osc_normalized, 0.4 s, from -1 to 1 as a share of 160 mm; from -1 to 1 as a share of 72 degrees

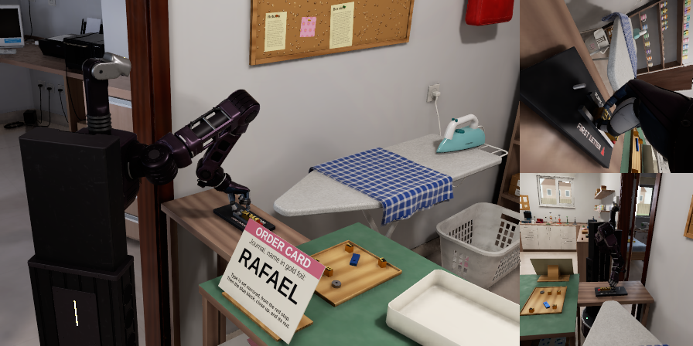R 362 -340 888, -25 -37 -89, 78 -63 4, 8, tips 12 25 104, 13 54 104, 6 38 53, -8 36 47, -19 35 43. Base. Camera -1348 -766 1805, 89 20 -40, 23 -97 3

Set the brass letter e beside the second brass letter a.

[0.000, 0.000, 0.000, 0.000, 0.000, 0.000, 0.68, -0.008, -0.090, 0.019, -0.012, 0.092, 0.024, 0.000, 0.000, 0.000, 0.000, 0.000, 0.000, 0.000, 0.000, 0.000, 0.000, 0.000, 0.000]
